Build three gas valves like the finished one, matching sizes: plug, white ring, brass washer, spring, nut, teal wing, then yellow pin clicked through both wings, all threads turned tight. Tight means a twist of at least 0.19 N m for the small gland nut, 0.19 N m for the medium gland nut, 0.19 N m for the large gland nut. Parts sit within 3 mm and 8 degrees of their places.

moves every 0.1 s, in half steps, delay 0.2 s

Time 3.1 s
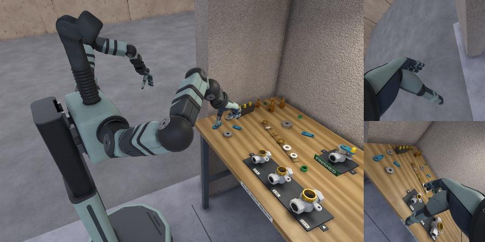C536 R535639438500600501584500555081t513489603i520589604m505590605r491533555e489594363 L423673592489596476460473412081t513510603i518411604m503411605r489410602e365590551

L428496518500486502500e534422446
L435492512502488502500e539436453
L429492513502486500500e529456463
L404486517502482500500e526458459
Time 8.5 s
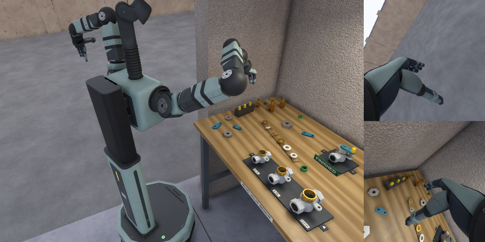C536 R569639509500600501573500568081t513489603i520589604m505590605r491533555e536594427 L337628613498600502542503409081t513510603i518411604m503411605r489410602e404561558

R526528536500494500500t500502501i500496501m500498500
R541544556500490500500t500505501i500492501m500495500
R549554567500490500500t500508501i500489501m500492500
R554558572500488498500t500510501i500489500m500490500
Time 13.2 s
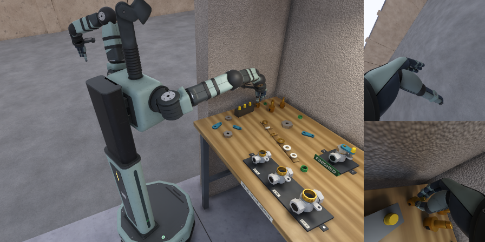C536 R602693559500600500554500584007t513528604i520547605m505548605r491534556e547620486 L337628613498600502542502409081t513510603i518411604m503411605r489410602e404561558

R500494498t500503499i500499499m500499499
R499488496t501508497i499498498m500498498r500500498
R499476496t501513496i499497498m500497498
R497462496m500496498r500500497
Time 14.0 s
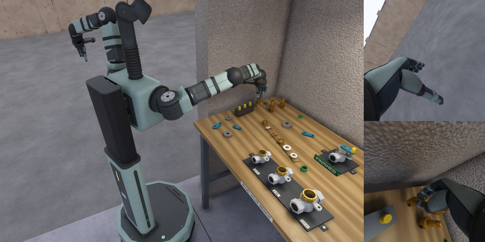C536 R603683559500600500554500584004t513530604i520547605m505547605r491534552e547616484 L337628613498600502542503409081t513510603i518411604m503411605r489410602e404561558

hold
Rr500500498
R499494494
R494486477500502500500
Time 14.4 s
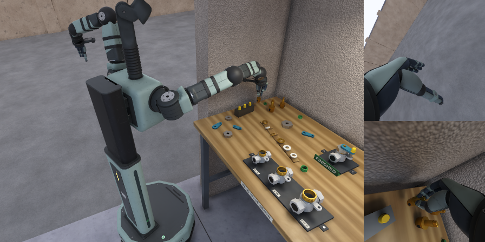C536 R602683559500600500554500584004t513530604i519547605m504546605r491534550e547615484 L337628613498600502542502409081t513510603i518411604m503411605r489410602e404561558

R489476453500504500500t500509497r500501498
R480474422502506500500
R474476397502508500500
R469480383502508500500
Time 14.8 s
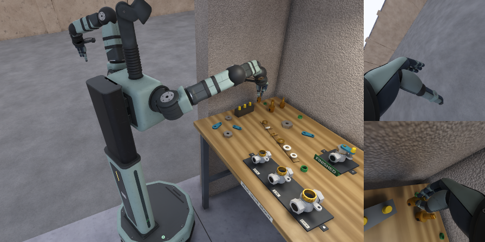C536 R600679550500600500556500583004t513530604i519547605m504546605r491534548e549610473 L337628613498600502542502409081t513510603i518411604m503411605r489410602e404561558

R469482381500508500500r500501499
R467484384500508500500e491502380
R468486386500508500500
R470486385500508502500
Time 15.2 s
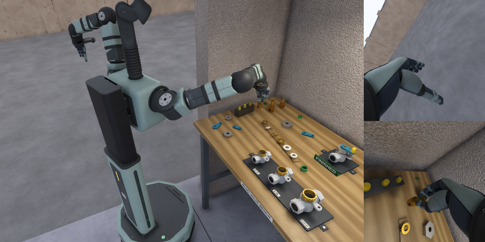C536 R595675525501600501562498579004t513530604i519547605m504546605r491535547e548606445 L337628613498600502542503409081t513510603i518411604m503411605r489410602e404561558

R469486383500508502500
R470484385500508500500
R470486385500508500500
R470488387500508500500
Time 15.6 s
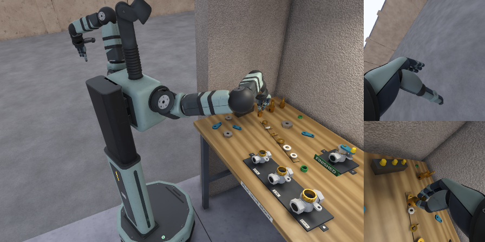C536 R589672500502600502567498575004t513530604i519547605m504546605r491536547e541613420 L337628613498600502542503409081t513510603i518411604m503411605r489410602e404561558

R470488387500508500500
R472488387500508502500e455600448
R472490387498508502500e446568452
R474492389498508500500e442538454
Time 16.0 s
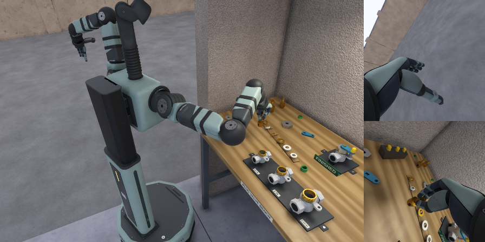C536 R583669476502600503571496571004t513530604i519547605m504546605r491536547e532636405 L337628612498600502542503409081t513510603i518411604m503411605r489410602e404561558

R476490402498508500500e438514453
R478492410498508500500e439502457
R478496414500508500500e439502463
R480498424500506500500e442502469
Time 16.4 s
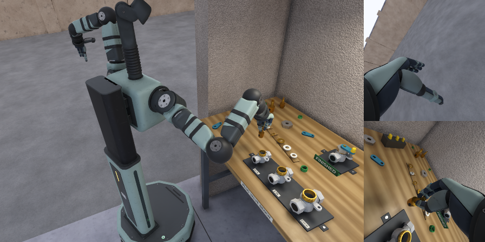C536 R578668453502600502575497566004t513530604i519547605m504546605r491536547e519641395 L337628612498600502542503409081t513510603i518411604m503411605r489410602e404561558

R484506440500504500500e452498475
R489512459500504500500e461498482
R495516481e474494488
R497516496e487494494
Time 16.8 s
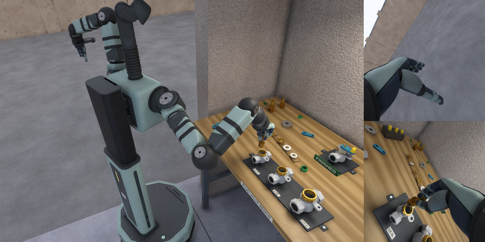C536 R575670441503600502577496563004t513530604i519547605m504546605r491536547e508642389 L337628612498600502542503409081t513510603i518411604m503411605r489410602e404561558

R498510500
hold
hold
hold
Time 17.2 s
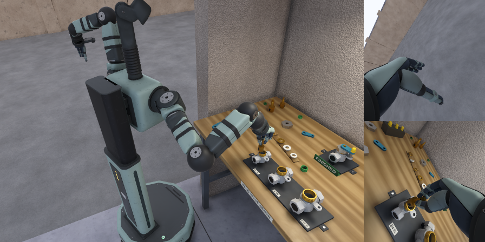C536 R575672441503600502577497563004t513530604i519547605m504546605r491536547e505641388 L337628612498600502542503409081t513510603i518411604m503411605r489410602e404561558

hold
R498498502
R499498504
hold
hold
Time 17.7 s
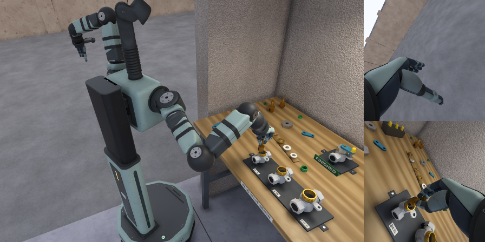C536 R575672441503600502578497563004t513530604i519547605m504546605r491536547e506641389 L337628612498600502542503409081t513510603i518411604m503411605r489410602e404561558

hold
Rt499509496r500501500
hold
hold
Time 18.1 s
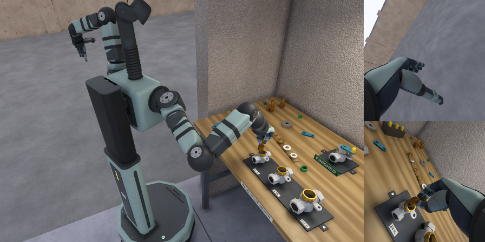C536 R575672441503600502577497563004t513530604i519546605m504546605r491536547e506641389 L337628612498600502542503409081t513510603i518411604m503411605r489410602e404561558

R503498493498496500500
R508496487498492500500e504486499
R506496489498494500500e504486499
R501500496e498492498
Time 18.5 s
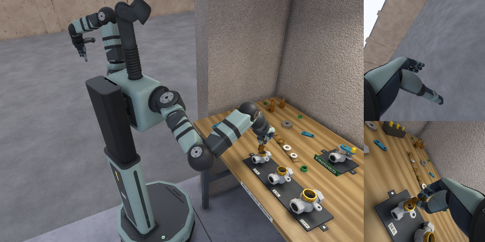C536 R576672439502600501575498566004t512530603i519546605m504547605r491537547e506640389 L337628612498600502542503409081t513510603i518411604m503411605r489410602e404561558

R500514500e493494497
R498528500e487490494
R498528500e487490494
R493530497t502507498m500494496e487490494
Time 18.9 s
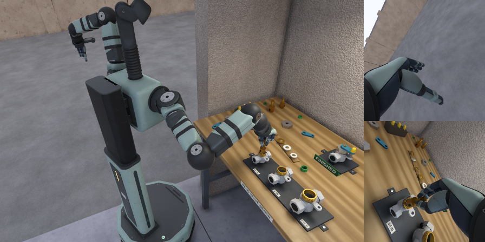C536 R577674440503600501575497566003t511531603i519546605m504547605r491537547e505638388 L337628612498600502542503409081t513510603i518411604m503411605r489410602e404560558

R495530497
R495530497
R493534497t502503500m501492496
R498524498i500496499m500494498
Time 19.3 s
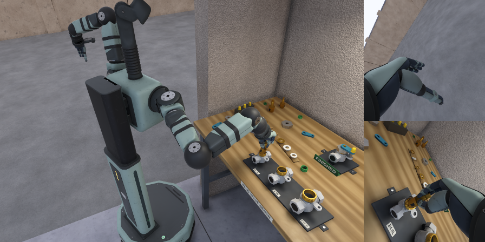C536 R577680439502600500575498566003t512532603i519546605m504548605r491537547e503637387 L337628613498600502542502409081t513510603i518411604m503411605r489410602e404561558

R498508500t500503499i500499500m500499500
Rt499503498i500502500m499503501
Rt499502498
Ri500502500m500503500
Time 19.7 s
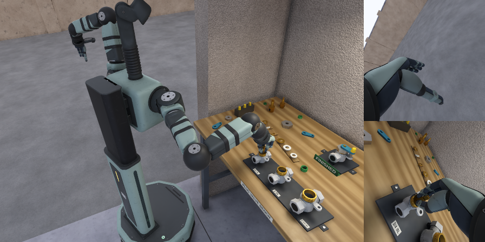C536 R576683439502600501575498566005t512531603i520547605m504550606r491537547e502637387 L337628612498600502542503409081t513510603i518411604m503411605r489410602e404561558

Rt499501499i500502500m500502500
Rt499498500i500504500m500504500
Rt500493501i499508500m500506500r500499502
Rt501491502i500507500m501505500r500498505
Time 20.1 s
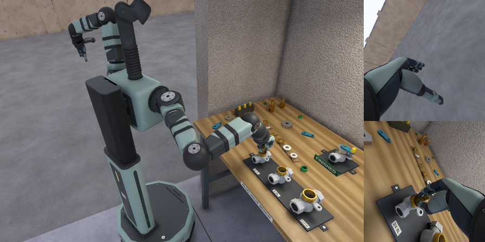C536 R577682439502600501575498566009t511530602i520550605m504553606r491537547e502637387 L337628612498600502542503409081t513510603i518411604m503411605r489410602e404561558

R498500500r500498505
Rr500498506
Rr500499504
hold
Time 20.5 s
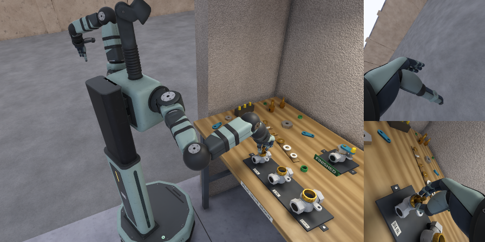C536 R577683439502600501575498566022t512522604i520556605m505557606r491534552e502637387 L337628612498600502542503409081t513510603i518411604m503411605r489410602e404561558

hold
R500494500498500502500t501500500r500500501
R500490500499500504500t501501500i500499500m500497499
Rt501504500i500496500m500494499
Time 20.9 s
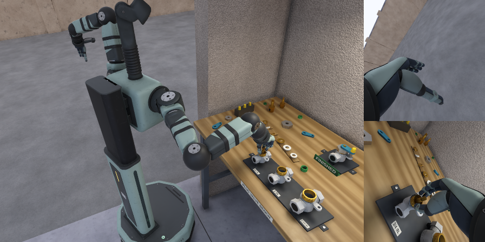C536 R577682439502600500575499566023t512522604i520557605m505557606r491534555e503637387 L337628612498600502542503409081t513510603i518411604m503411605r489410602e404561558

R498500500500500502500
Ri500495500m500496500
Rt500503500i500495500m500496500
Rt500503500i500495500m500496500
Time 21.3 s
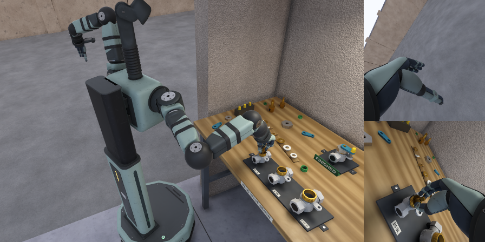C536 R577682439500600500575500566014t513525604i520552605m505552605r491534555e504637387 L337628612498600502542503409081t513510603i518411604m503411605r489410602e404561558

Ri500495500m500501500
Rt500503500i500495500
Rt499503500i500495500
Rt499503500i500495500
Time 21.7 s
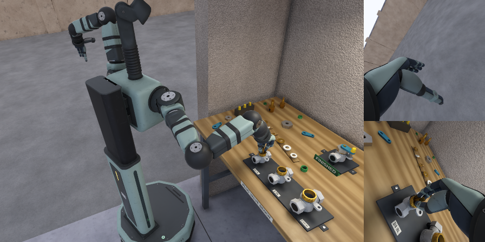C536 R577682439500600500575500566008t513528604i520547606m505551605r491534555e504637387 L337628612498600502542503409081t513510603i518411604m503411605r489410602e404561558

Rt500504500
hold
R500498498i499497499m500499500
R500490498t501506498i499496498m500496499r500500498
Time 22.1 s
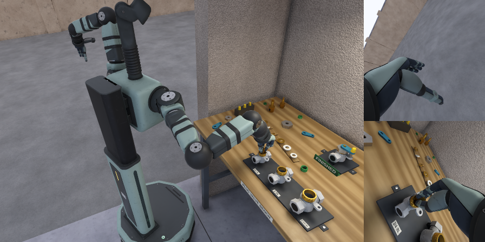C536 R576682439500600500575500566004t513531604i520543606m505553605r491534555e504637387 L337628612498600502542503409081t513510603i518411604m503411605r489410602e404561558

R500484500t501507497i499495498
R498480502t500505498i499498499r500500497
R498480500t500505498i499497499m500497499
R500480500t500504499r500500498
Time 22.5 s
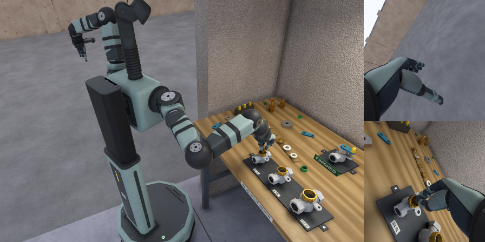C536 R576679439500600500575500566000t513535603i520540604m505550605r491534554e504636387 L337628612498600502542503409081t513510603i518411604m503411605r489410602e404561558

R500482500t501504499r500500498e502486500
R498488500t502506498m500498499r500500498e504490499
Rt501497502i500501501m500500502r500500504e500498500
Rt501500502m500498502
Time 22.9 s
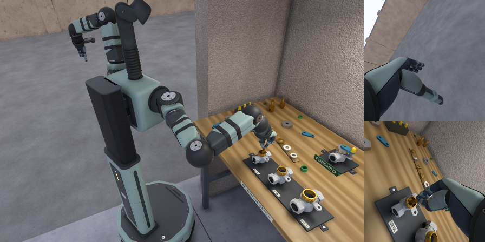C536 R576676439500600500575500566000t512537603i520540605m505547603r491534551e505635388 L337628612498600502542503409081t513510603i518411604m503411605r489410602e404561558

hold
Rm500495500
Rt501504499i499497499m500497499
Rt502510496i499495498m500495497r500500498
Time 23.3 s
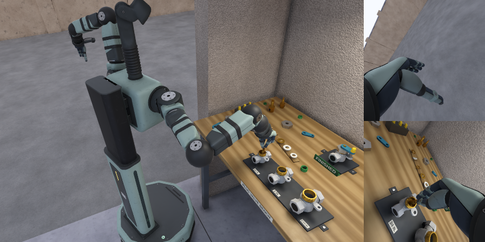C536 R577676439500600500575500566000t512535605i520542606m505545606r491534555e505635388 L337628612498600502542503409081t513510603i518411604m503411605r489410602e404561558

Rt501504499i500498499m500499499
Rt501504499m500499499r500500497
Ri499498499
Rt501501499i499500500m500500499
Rt501494500i500506501m500505500r500500501
Rt501488500i501513501m500510500r500500503
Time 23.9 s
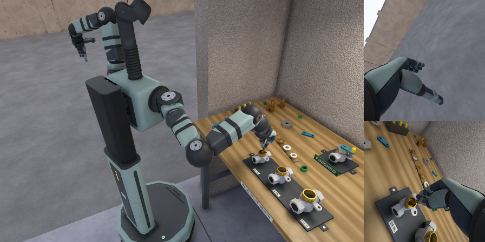C536 R576676439500600500575500566000t512537604i520543605m505545605r491534552e505635388 L337628612498600502542503409081t513510603i518411604m503411605r489410602e404561558

Rt501487500i501513500m500510500
Ri500509499
Rt500495500
hold
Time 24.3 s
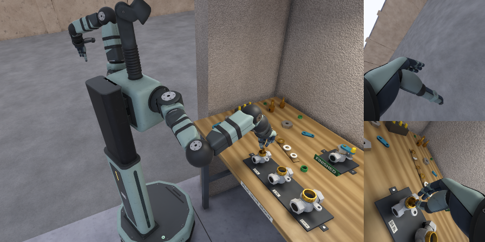C536 R576676439500600500575500566018t513524604i521555605m505555605r491534555e505635388 L337628612498600502542503409081t513510603i518411604m503411605r489410602e404561558

hold
R498502500500510500500
R498506500500522500500
R498510500500532500500
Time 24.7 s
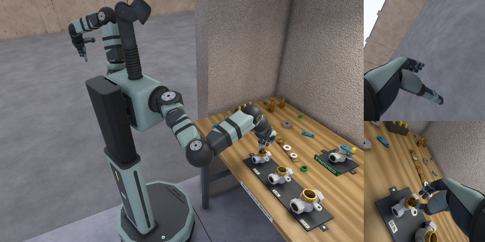C536 R576676439500600500577500564020t513523604i520556605m505555605r491534555e505635388 L337628612498600502542503409081t513510603i518411604m503411605r489410602e404561558

R498510500500536498500
R500510500498536498500
R500510500498534500500t500501500
R498508500500524500500t500504500i500497500m500497500
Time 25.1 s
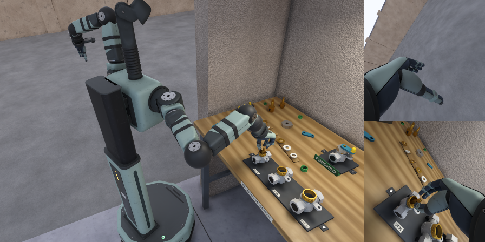C536 R576678439500600500590499543020t513523604i520556605m505555605r491534555e504635387 L337628612498600502542503409081t513510603i518411604m503411605r489410602e404561558

R498506500t500505500i500496500m500496500
Ri500496500
Rt500504500i500496500m500496500
Rt500504500i500496500m500496500
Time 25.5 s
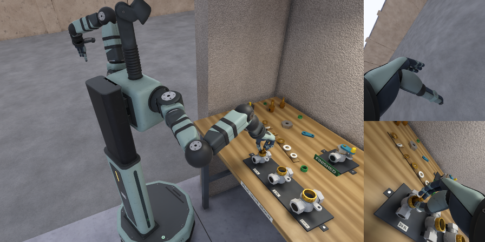C536 R576680439500600500594500534012t513527604i520552605m505552605r491534555e504635387 L337628612498600502542503409081t513510603i518411604m503411605r489410602e404561558

Ri500496500m500496500
Rt499504500i500495500m500495500
Rt499504500i500495500m500495500
R498500502t500504500i500495500m500501500
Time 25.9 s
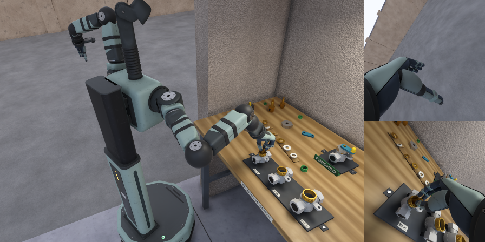C536 R577680439500600500594500534005t513531604i520548605m505548605r491534555e504635387 L337628612498600502542503409081t513510603i518411604m503411605r489410602e404561558

R496500503t500501499m500499499
R498500502t501505498i499499499m500496498r500500499
Rt501508497i499498498m500493497r500500498
R500502500t501510496i499498498m499493497
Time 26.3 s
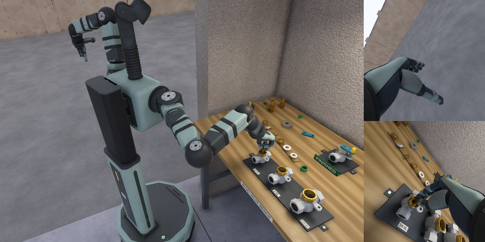C536 R576680440500600500594500534001t513533604i520543605m505548605r491534555e504635387 L337628612498600502542503409081t513510603i518411604m503411605r489410602e404561558

R496502499i499498499r500500497
R496502499t500508497
R498502500t499507498m500494498r500500498
R500502500t499505498r500500498
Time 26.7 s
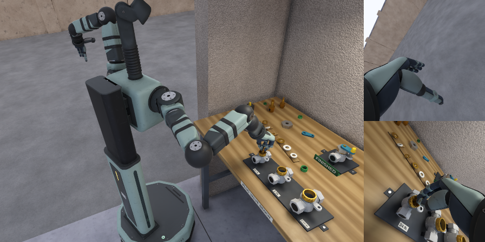C536 R576680439500600500594500534000t514536603i519543604m505547605r491534552e504635387 L337628612498600502542503409081t513510603i518411604m503411605r489410602e404561558

R500504500t498503499i500499500m500497499
R500506500t499502499m500499499
Rt500501500i500500499m500501500r500500501
Rt500501500i500501500
Rt500500499m500502501
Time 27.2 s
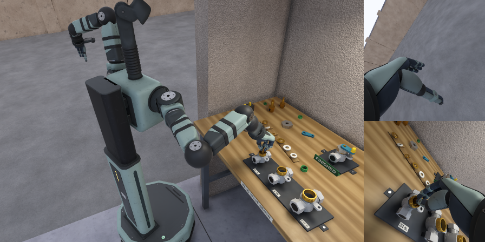C536 R576681439501600500594499534000t514533604i519544604m505546604r491534551e504635387 L337628613498600502542503409081t513510603i518411604m503411605r489410602e404561558

Rt500500499i500501500m500503501
Rt500498499i500502500m500504501
Rt499494500i500507500m500509501r500500501
Rt499487501i500511501m500515502r500500502
Rt499489501i500510501m500516502r500500503
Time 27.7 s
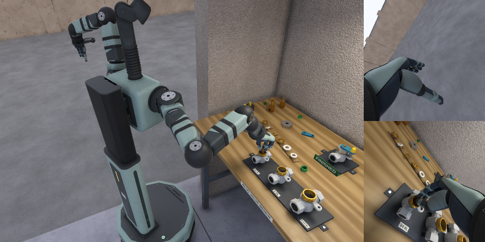C536 R576681439501600500594499534003t514531603i519546604m505547603r491534552e504635387 L337628612498600502542503409081t513510603i518411604m503411605r489410602e404561558

Rt499493501i500507501m500507501
Rm501500500r500500502
Rm501497500
Ri500501500
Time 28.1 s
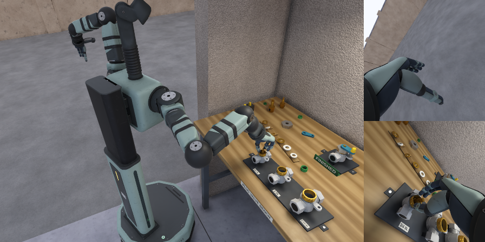C536 R576681439500600500594500534025t513521604i520557605m505560605r491534555e504635387 L337628612498600502542503409081t513510603i518411604m503411605r489410602e404561558

hold
hold
R498502498
R498504498500500502500t500502500i500498500m500498500
Rt500505500i500495500m500495500
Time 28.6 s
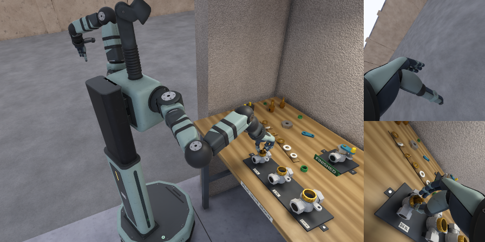C536 R576682439500600500594500534024t513521605i520557605m506558605r491534555e504635387 L337628612498600502542503409081t513510603i518411604m503411605r489410602e404561558

R500502500t500505500
R500502500t500505500i500495500m500495500
Rt500505500i500495500m500495500
Rt500505500i500495500m500495500
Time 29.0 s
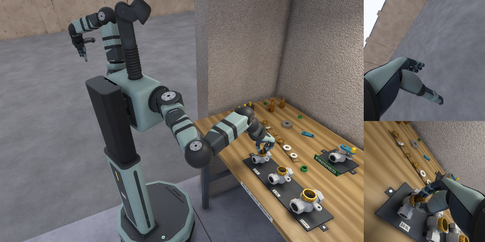C536 R576682439499600500594500534015t513526605i520553605m506553605r491534555e504635387 L337628612498600502542503409081t513510603i518411604m503411605r489410602e404561558

Rt500505500i500495500m500495500
Rt500505500i500494500m500499500
Rt500500499i500494500
Rt500504499i500497499m499497499
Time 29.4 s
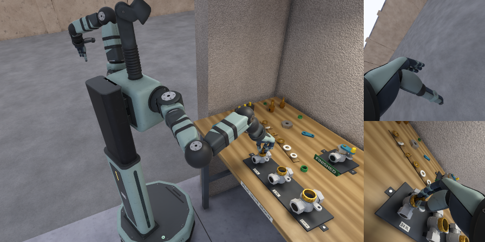C536 R576682439500600500594500534006t513530605i520547606m506550606r491534555e504635387 L337628612498600502542503409081t513510603i518411604m503411605r489410602e404561558

R498500500500498500500t501511496i499496497m499493497r500500499
R498498500500488500500t501515495i499496497m499491496r500500497
R498498498500478500500
R500496500500470500500
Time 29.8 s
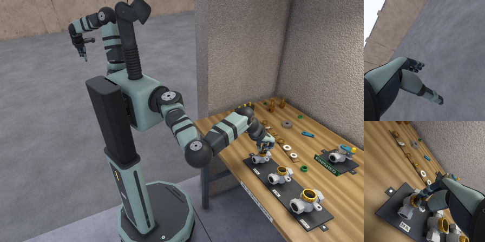C536 R576682439499600500592501539003t513531604i520544604m505549606r491534553e504635387 L337628613498600502542503409081t513510603i518411604m503411605r489410602e404561558

R500496500500468498500r500500498
R500494500500466498500r500500498
R500492500502466500500r500500498
R500490502502466500500t499512495i498496498m500492496r500500498
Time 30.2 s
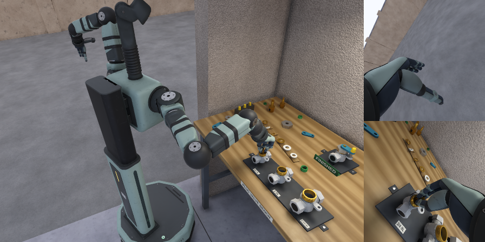C536 R576682439500600500582500557002t514532604i520544605m505549605r491534551e503636387 L337628612498600502542503409081t513510603i518411604m503411605r489410602e404561558

R500486502500468500500t498514495i498495498m500491496r500501498
R498488500500468500500t498515494i498495498m500491496r500501498
R500488500500468500500t500514494i499494498r500501498
R500488500500468500500
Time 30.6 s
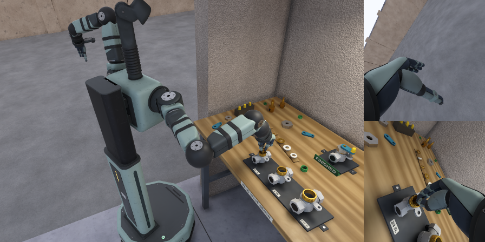C536 R576681439500600500563500577000t515536603i519544604m505548605r491535549e505635388 L337628613498600502542503409081t513510603i518411604m503411605r489410602e404561558

R500488500500472500500t499512495m500493496r500501499
R498490500500482500500t498513494m500493496
Rt498514494i498493497
hold
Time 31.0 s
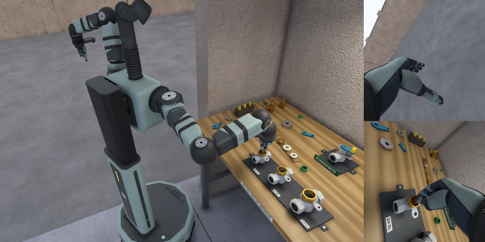C536 R577680439499600500550501587000t517536603i520544605m506546605r491536547e509633389 L338628612498600502542503409081t513510603i518411604m503411605r489410602e404561558

hold
hold
R496496503
R495500505
R495500505
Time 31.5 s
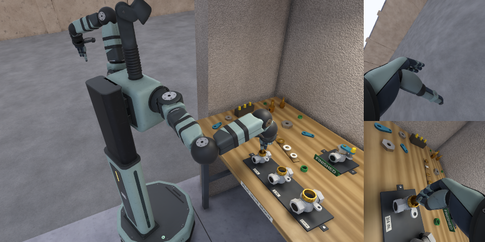C536 R577680439499600500550501587000t517536603i519544605m506545605r491536547e509633389 L338628612498600502542503409081t513510603i518411604m503411605r489410602e404561558

R495498505
R495498505
hold
R498498500
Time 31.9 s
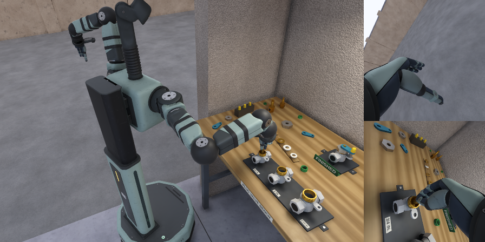C536 R577680440500600500550500587000t517536603i519544605m506545604r491536547e509633389 L338628612498600502542503409081t513510603i518411604m503411605r489410602e404561558

R500498500
R496498499
R491498495
R493500497
